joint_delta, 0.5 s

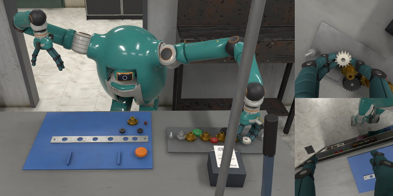R joints 138 111 -72 131 128 -108 -33, 301 -319 211, 0 0 -100, 0 100 0, 126, tips 0 -75 146, 12 74 147, -12 74 147. L joints 66 115 -57 82 -68 78 -60, 404 631 41, 0 3 -100, 65 -76 -3, 32, tips 0 25 145, 12 -26 146, -12 -24 147. Torso joints 388. Base. Camera 1439 471 902, -80 -21 -56, -25 97 0

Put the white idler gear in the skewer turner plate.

R500499500500500500501500i500500500m500500500 L490495491503500479501485t500491497i500509497m500505499 B500500500
